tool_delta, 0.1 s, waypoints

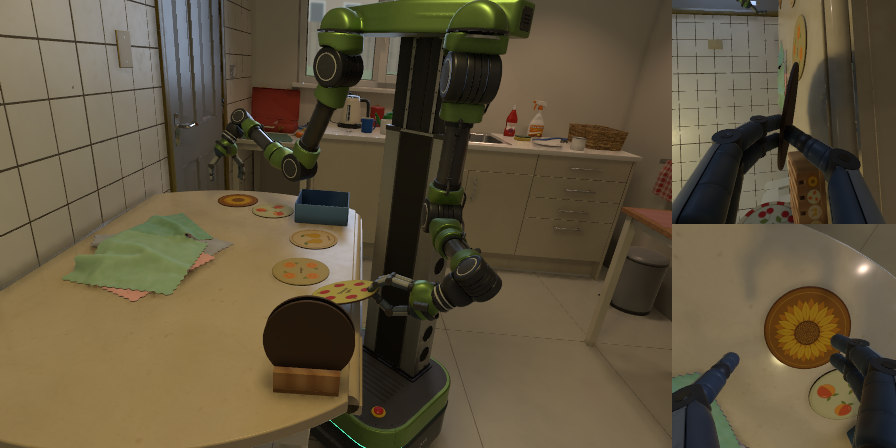R -417 460 1637, -1 100 0, 85 0 53, 100, tips 0 -59 145, 12 58 146, -12 58 146. L 124 493 845, -90 11 42, 5 99 -14, 0, tips 0 7 144, 12 -8 146, -12 -8 146. Base. Camera 1342, 2 36 93, 100 -6 0

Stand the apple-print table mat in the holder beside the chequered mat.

R500500500500500499501t500499500i500500500m500500500 L457435495472521534500t500473483i500523487m500524487 B500500500
